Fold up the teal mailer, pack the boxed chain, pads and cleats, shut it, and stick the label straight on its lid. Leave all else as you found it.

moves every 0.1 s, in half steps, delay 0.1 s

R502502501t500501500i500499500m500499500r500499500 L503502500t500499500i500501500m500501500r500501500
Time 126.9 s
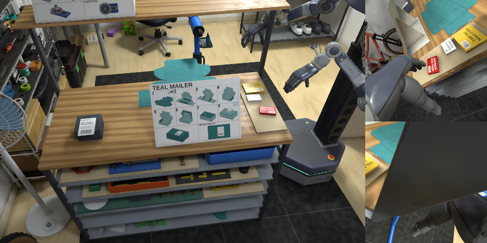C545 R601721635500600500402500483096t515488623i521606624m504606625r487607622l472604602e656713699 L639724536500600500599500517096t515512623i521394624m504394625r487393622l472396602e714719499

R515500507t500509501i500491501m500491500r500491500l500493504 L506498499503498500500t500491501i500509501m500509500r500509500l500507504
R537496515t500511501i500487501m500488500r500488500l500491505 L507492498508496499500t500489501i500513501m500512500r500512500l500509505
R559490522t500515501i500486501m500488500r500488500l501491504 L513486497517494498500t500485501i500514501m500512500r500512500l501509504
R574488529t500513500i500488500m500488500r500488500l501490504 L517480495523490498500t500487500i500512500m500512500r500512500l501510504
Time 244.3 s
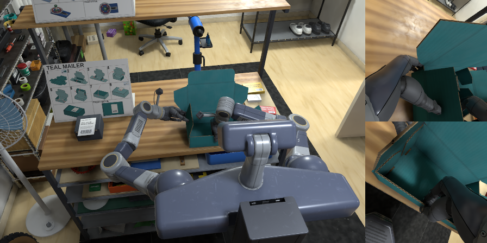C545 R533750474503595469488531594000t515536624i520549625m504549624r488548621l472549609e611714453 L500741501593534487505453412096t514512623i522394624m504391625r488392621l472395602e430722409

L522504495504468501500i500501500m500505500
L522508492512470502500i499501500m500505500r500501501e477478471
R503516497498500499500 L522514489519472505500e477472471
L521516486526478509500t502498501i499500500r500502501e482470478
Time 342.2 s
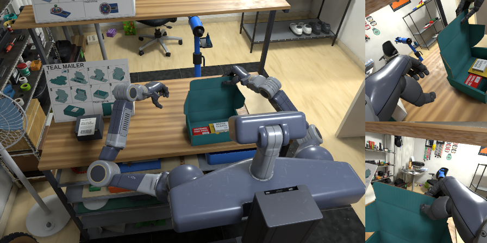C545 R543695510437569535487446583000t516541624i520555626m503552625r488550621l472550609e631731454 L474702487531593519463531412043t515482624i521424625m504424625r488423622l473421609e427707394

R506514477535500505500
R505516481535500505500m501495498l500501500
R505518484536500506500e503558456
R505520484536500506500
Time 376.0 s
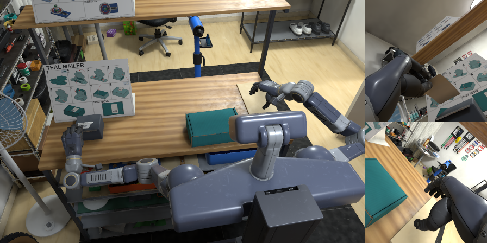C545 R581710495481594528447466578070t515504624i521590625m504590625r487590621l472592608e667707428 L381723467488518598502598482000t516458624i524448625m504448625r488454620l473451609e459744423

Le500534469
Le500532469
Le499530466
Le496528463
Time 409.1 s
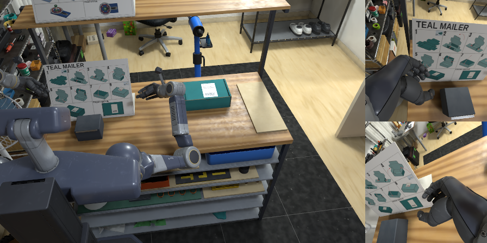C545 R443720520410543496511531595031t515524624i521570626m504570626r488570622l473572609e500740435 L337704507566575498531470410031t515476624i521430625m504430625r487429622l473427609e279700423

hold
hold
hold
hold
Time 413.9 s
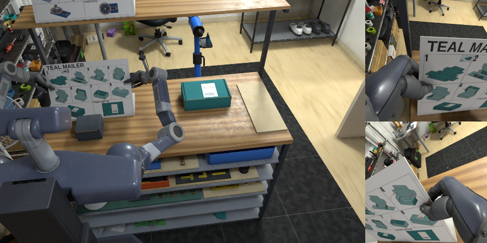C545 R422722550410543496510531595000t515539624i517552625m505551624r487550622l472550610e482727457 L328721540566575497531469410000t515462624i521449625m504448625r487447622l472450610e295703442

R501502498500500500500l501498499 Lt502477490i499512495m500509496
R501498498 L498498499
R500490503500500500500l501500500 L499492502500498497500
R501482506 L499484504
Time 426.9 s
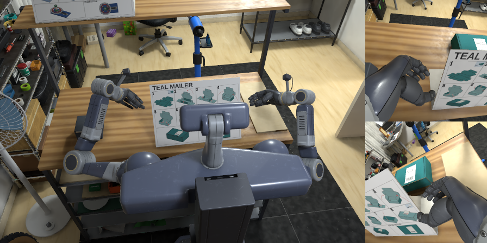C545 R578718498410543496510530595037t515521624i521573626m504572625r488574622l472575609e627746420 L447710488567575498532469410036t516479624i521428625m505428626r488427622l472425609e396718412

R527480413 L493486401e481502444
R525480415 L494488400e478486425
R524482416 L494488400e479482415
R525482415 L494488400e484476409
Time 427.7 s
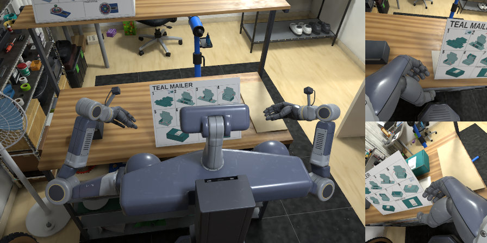C545 R587711471410543496510530595037t515521624i521573626m504572625r488574622l472575609e629749405 L445705455566575498532470410036t516479624i521428625m504428626r488427622l472425609e390717386

hold
hold
hold
L498502496
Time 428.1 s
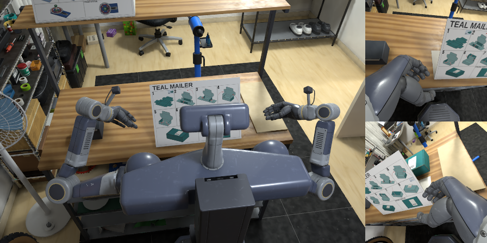C545 R587711471410543496510530595037t515521624i521573626m504572625r488574622l472575609e629748405 L445705456566575498531470410036t516479624i521428625m504428626r488427622l472425609e390717386

R500502497
hold
hold
hold
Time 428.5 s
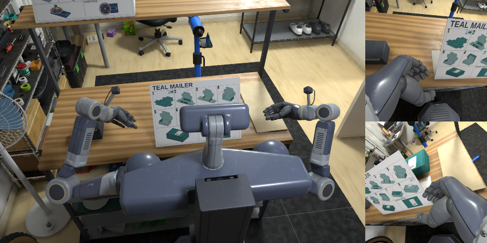C545 R587711471410543496510530595037t515521624i521573626m504572625r488574622l472575609e629749405 L445705456566575498531470410036t516479624i521428625m504428626r488427622l472425609e390717386

hold
hold
hold
hold
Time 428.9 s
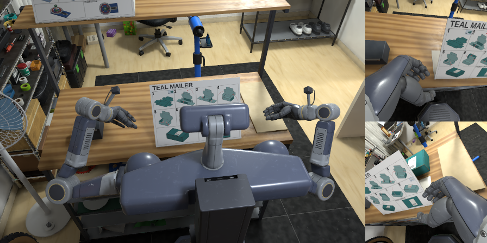C545 R587711471410543496510530595037t515521624i521573626m504572625r488574622l472575609e629749405 L445705456566575498531470410036t516479624i521428625m504428626r488427622l472425609e390717386

hold
hold
hold
hold
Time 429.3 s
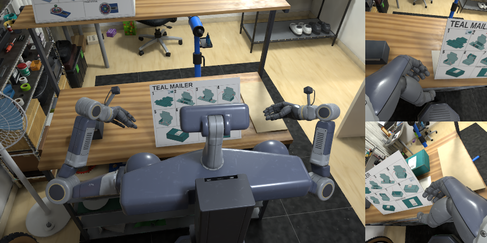C545 R587711471410543496510530595037t515521624i521573626m504572625r488574622l472575609e629749405 L445705456566575498531470410036t516479624i521428625m504428626r488427622l472425609e390717386

done
